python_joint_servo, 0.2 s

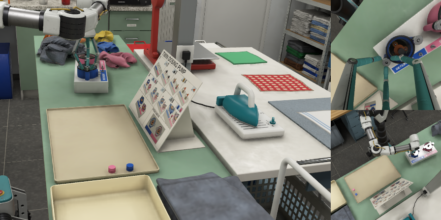R joints 84 26 -84 87 -97 93 -128, 532 -20 128, 0 0 -100, 99 14 0, 33, tips 0 -23 200, 19 12 200, -19 12 199. Torso joints 415. Base. Camera 24 -1851 752, 42 82 -40, 90 -43 7
arm.servo_j([1.466, 0.456, -1.462, 1.518, -1.685, 1.621, -2.230])
arm.gripper.move(0.033)
arm.move_thumb(0.000, -0.023, 0.200)
arm.move_index(0.019, 0.012, 0.200)
arm.move_middle(-0.019, 0.012, 0.199)
torso.move(0.415)
base.move(0.000, 0.000, 0.000)

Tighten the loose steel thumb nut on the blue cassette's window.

arm.servo_j([1.475, 0.458, -1.475, 1.518, -1.673, 1.612, -2.707])
arm.gripper.move(0.032)
arm.move_thumb(0.000, -0.022, 0.199)
arm.move_index(0.020, 0.012, 0.200)
arm.move_middle(-0.020, 0.011, 0.200)
